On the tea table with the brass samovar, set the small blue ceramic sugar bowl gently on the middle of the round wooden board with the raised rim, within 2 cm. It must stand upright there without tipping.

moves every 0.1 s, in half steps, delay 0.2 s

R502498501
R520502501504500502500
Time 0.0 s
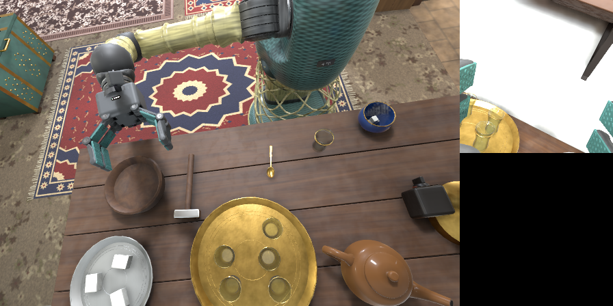C567 R445591290534507406406494465112e381653433

R547508500507498504500
R577512500512496507500
R601516501518496509500
R613518505519496510500
R616520507521496511500
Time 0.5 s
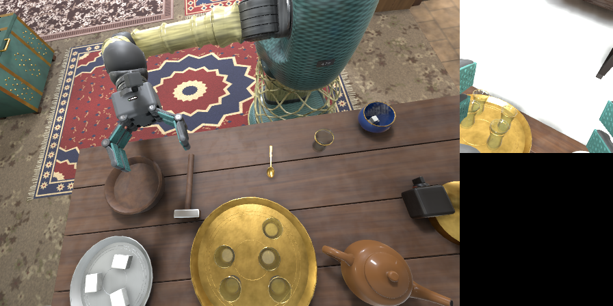C567 R456593289536515408407494463112e380649429

R614520510521496511500
R611522513520494508500
R609524516520494508500
R611522520521494511500
R612522523521494511500
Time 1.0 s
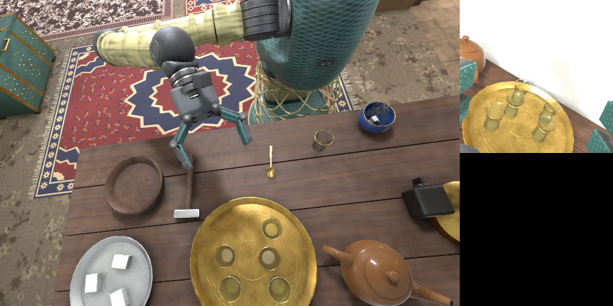C567 R486599292537535414409493458112e380631411

R610524526519496510500
R608526532520496508500
R607524533520494508500e545418418
R608524536521494511500e553418412
R606528540521494511500
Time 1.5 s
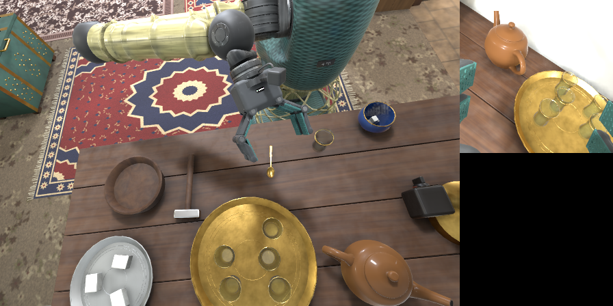C567 R516606298536554424412494454112e387608390

R604528543520494508500
R600528546520494508500
R599528548519494510500
R598528549521496511500e589424425
R598530554522496509500
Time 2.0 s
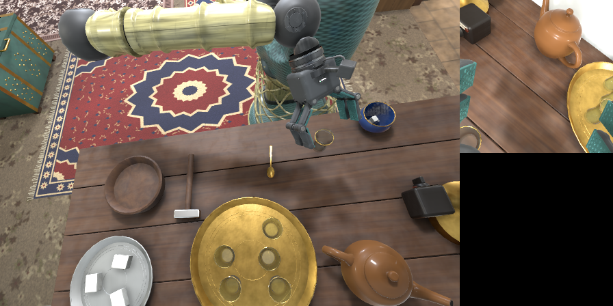C567 R543614309534570437415495448112e404586367

R596532555520494508500
R591534559520494508500
R590536561520494508500
R589538563519494510500e609456442
R586540563518494509500
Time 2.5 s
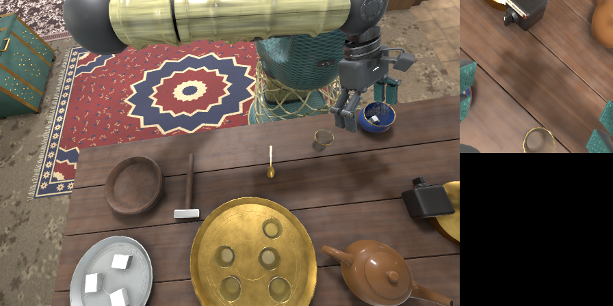C567 R569622324529584454417498444112e430566349

R583544562513496505500
R580548562506498501500
R570552557
R557552546
R539548529e566500474
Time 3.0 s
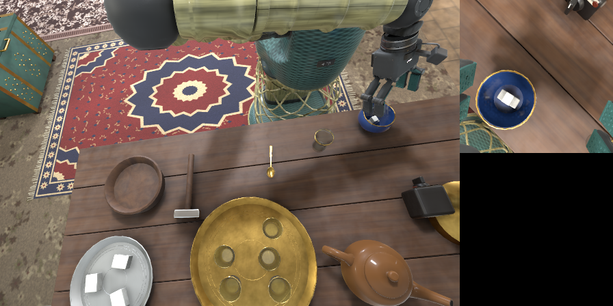C567 R592634340525590464419499442112e461555336

R522542514
R510528503
R504510502
hold
hold
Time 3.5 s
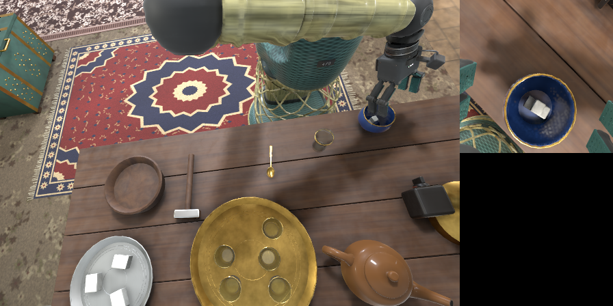C567 R599645345525590464419500442112e477553330

R498504499
R492520498
R487538495
R487560491
R494572490
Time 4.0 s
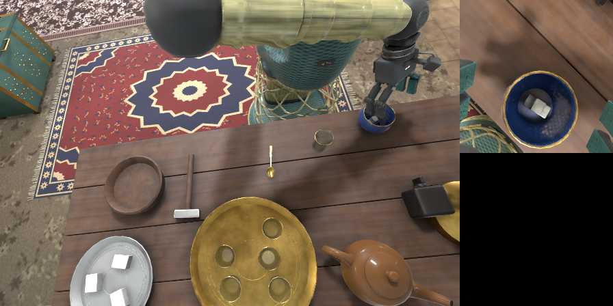C567 R598648345526590464419500442112e477554329

R499564493
R502546496e517528475
R501528498
R501518498
R503508499
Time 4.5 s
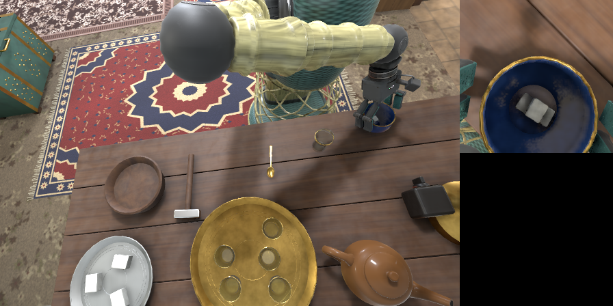C567 R597663344526590464419500442112e481561323

hold
hold
R500498500500500500460
R500498500500500500460
R500500500500500500460
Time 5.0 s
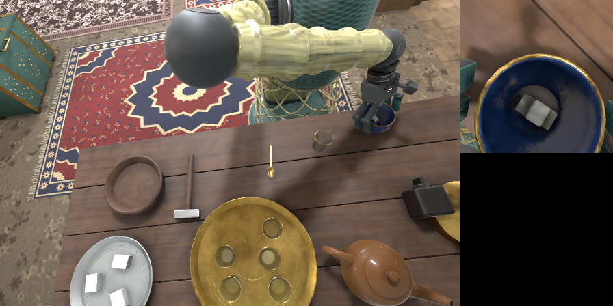C567 R597665343526590464419500442112e482563322

R500502500500500500460
R500500500500500500490
R500500500500500500490
R500500500500500500490
hold
hold
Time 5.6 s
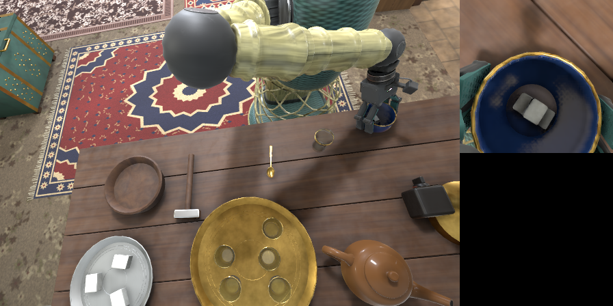C567 R597664343526590464419500442094e481563322

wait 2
R502488501
R502472501
R500454500
R500442500
R500444500
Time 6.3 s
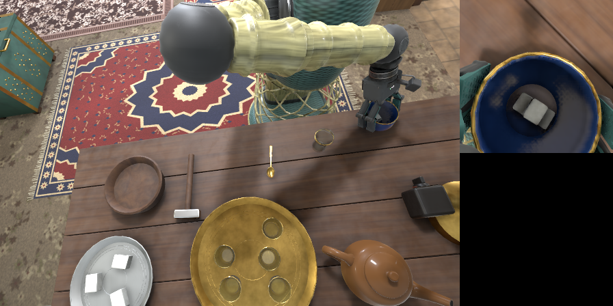C567 R597660343526590464419500442094e480562323

R502456501
R500476500
hold
hold
R502500501
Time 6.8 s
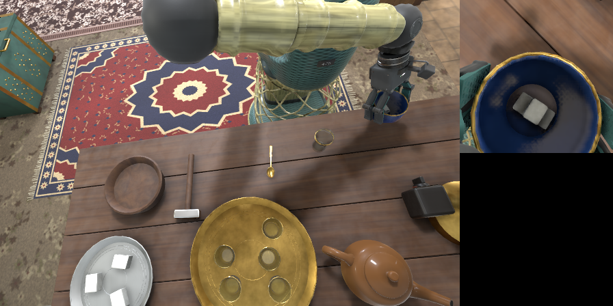C567 R597650343526590464419500442094e476556329

hold
hold
R484484492
R466470480
R441454467e406516528
R426448457502502501500e387524535
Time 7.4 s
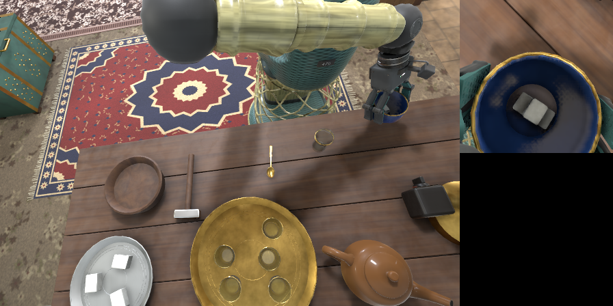C567 R596649343526590464419500442094e474556329

R415454451501508503500e386526542
R409464450499514502500
R404476450499520502500
R402484451500524500500
R402492451499524502500
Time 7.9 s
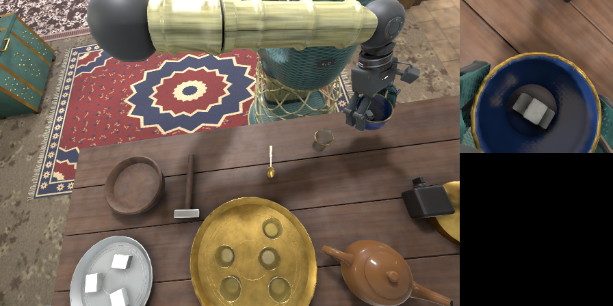C567 R576637331524590464416500445094e445562340

R399496452499524502500e415544546
R398498453499524502500e417550547
R396500457499524502500e421550551
R397500460499524502500
R396498461499524502500
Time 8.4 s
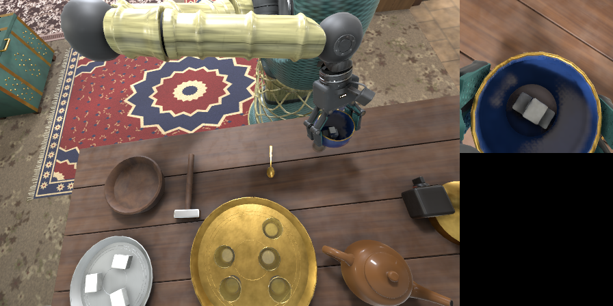C567 R549635319516590460407501464094e421573353

R395498463499524502500
R394500465499524502500
R393498467499522502500
R395498468499522502500e449560554
R393498471499524502500e455562551
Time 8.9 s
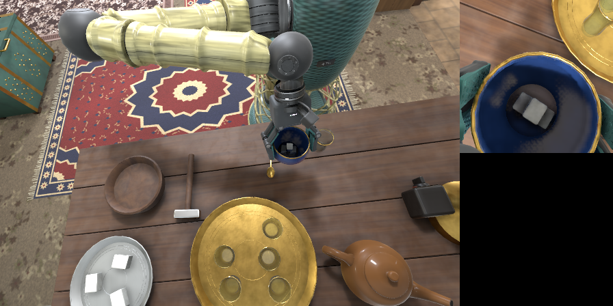C567 R521636309507590457401501485094e402588370

R393500471499524502500
R391498475499524502500
R392498477499524502500
R391498479499524502500
R390498481501524503500
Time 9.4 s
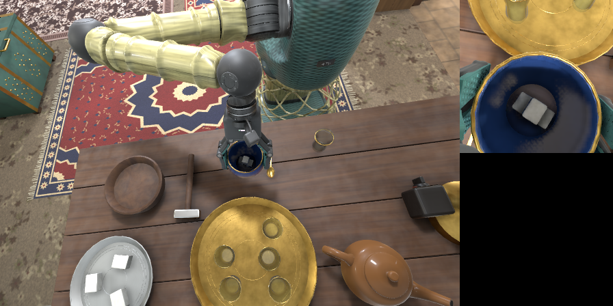C567 R492636302499590456400501505094e390604385

R389496483501524503500
R391496484499524502500
R390498485499524502500
R389498487499524502500
R390498490499524502500
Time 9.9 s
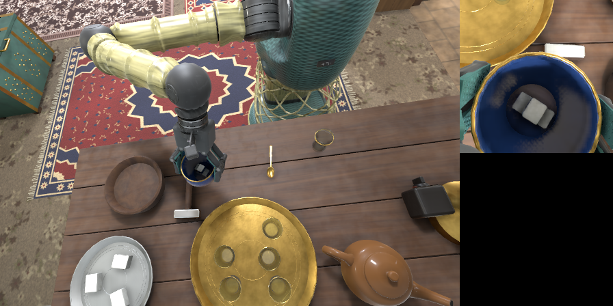C567 R462636297489590458403501526094e383618398

R391500493499524502500
R392508495499524502500
R394514496501524503500
R400520497501522503500
R410524500499520502500
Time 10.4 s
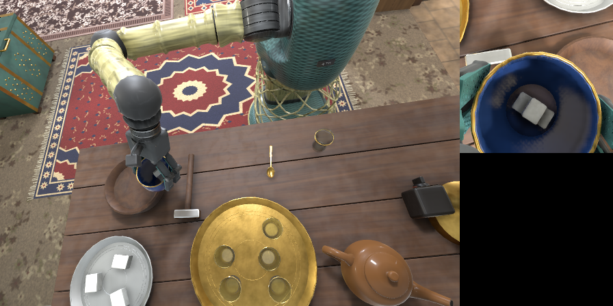C567 R432637295481590461411501546094e381631409

R425528501
R438526501499506502500
R457522500
R472516501
R488506501
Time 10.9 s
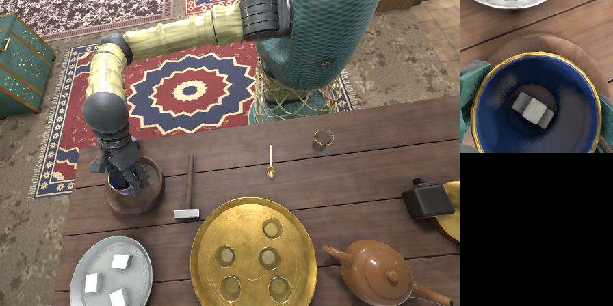C567 R409644295476590464418501557094e380640416

hold
hold
hold
hold
hold
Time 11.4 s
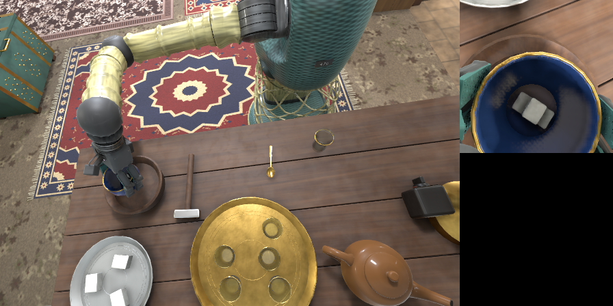C567 R404647295475590464418500558094e380642418

R506496501
R508496502
hold
R502500501
hold
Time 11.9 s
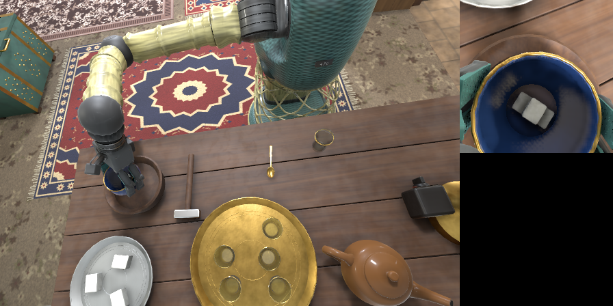C567 R406646295475590464418500558094e380641417

hold
R497520501
R496538503
R496542503
R499532502
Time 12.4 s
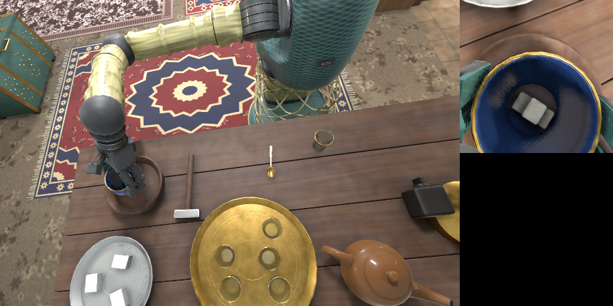C567 R406647295475590464418500558094e380642418

R502520501
R504512502
R506506501
R508504502
hold
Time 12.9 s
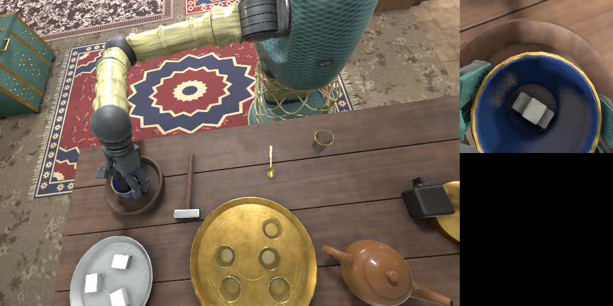C567 R405656295475590464418501558094e380646421

R506498501
hold
hold
hold
hold
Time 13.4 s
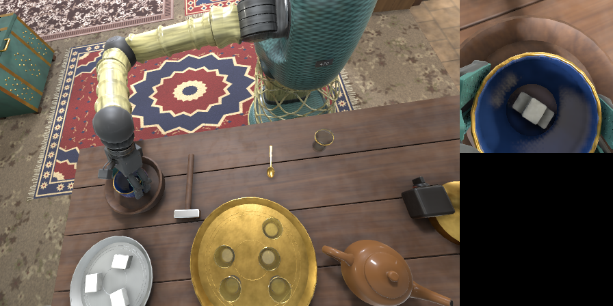C567 R406657295475590464418500558094e380645420

R497502501
R493504501
R493504501
R496504500
hold
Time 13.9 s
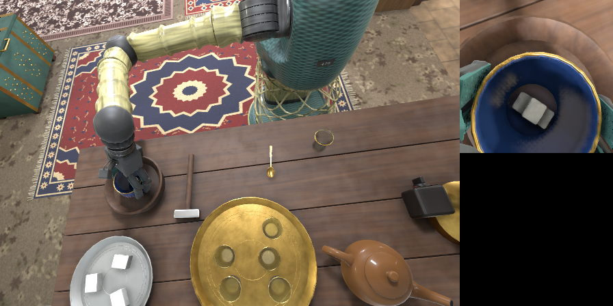C567 R406657295475590464418500558094e380646421

hold
R498502499501500503500
R498504499501500503518
R500504500
hold
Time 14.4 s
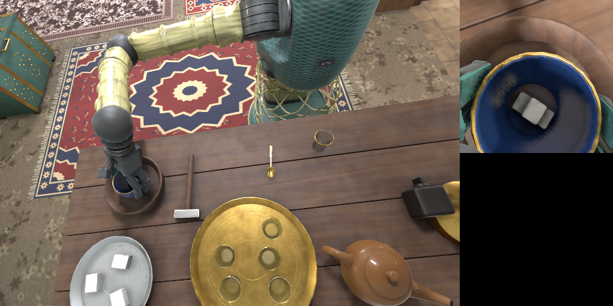C567 R405657295475590464418501557094e380647422

hold
hold
hold
R504484502
R504460505
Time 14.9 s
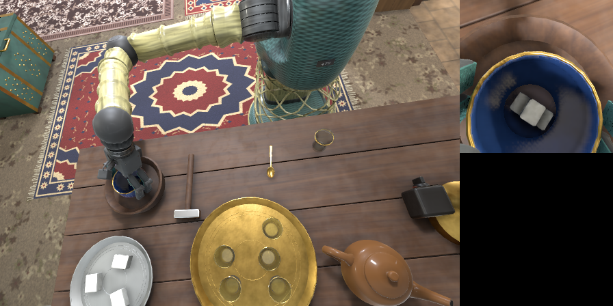C567 R405658295475590464418500557112e380647422

R509434509
R513412514
R517404516
R518416518
R517434520
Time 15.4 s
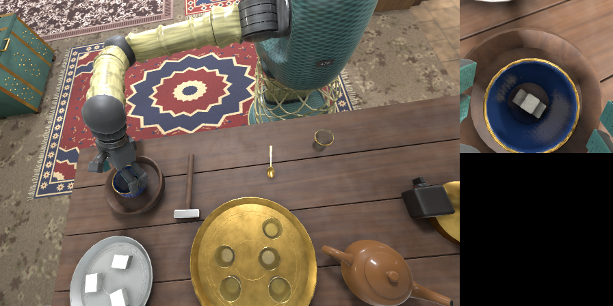C567 R406645297475590464418500557112e380643419

R513452518
R508470511
R503488504
hold
hold
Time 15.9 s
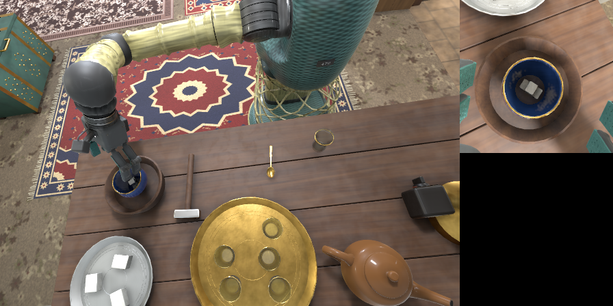C567 R410629301474590464418500557112e380638415

hold
R504498502
hold
hold
hold
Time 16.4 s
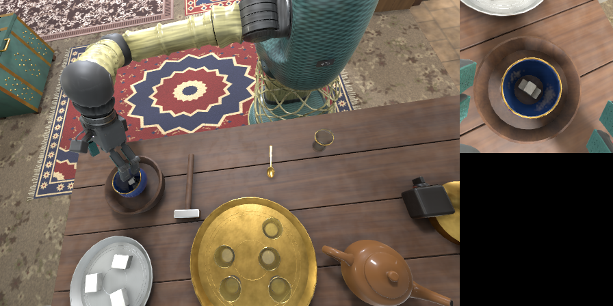C567 R409629301475590464418500557112e380638415

hold
hold
hold
hold
hold
